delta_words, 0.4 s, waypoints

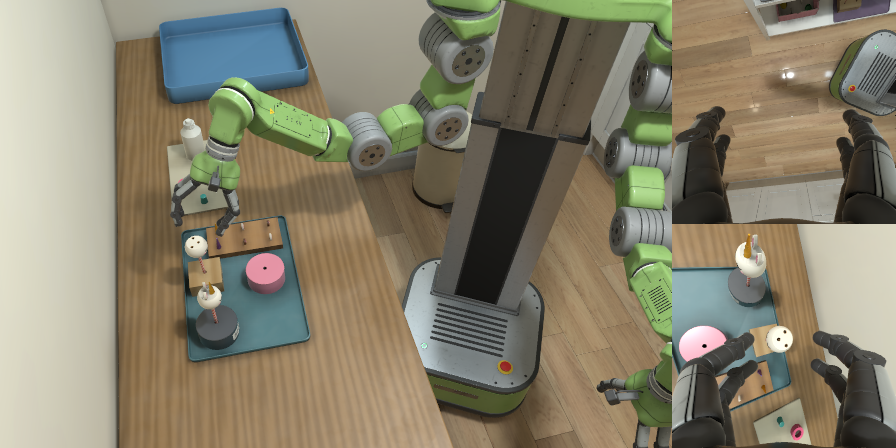R -267 906 785, -34 87 -36, -93 -37 -1, 65, tips 18 -41 147, 18 40 147, -18 40 147, -18 -41 147. L 530 1065 433, -5 100 -1, -5 1 100, 126, tips 18 74 147, 18 -74 147, -18 -74 147, -18 74 147. Base. Camera 1106, 0 76 65, 100 0 0

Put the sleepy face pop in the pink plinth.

R left 3 down 9 near 2 tipaway 0 close 9t500505500i500495500m500495500r500505500 L right 0 tipaway 0 B500500500
